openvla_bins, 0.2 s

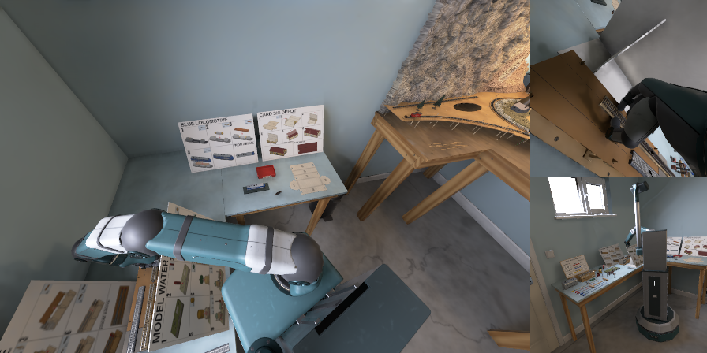R -430 357 713, 3 78 63, 98 -14 13, 9, tips 18 29 107, 18 62 108, 7 44 67. Base. Camera 858, 0 -63 -78

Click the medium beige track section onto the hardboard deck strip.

129 129 127 126 128 126 0 128 129 128 128 127 128 128 128 127 128 128 128
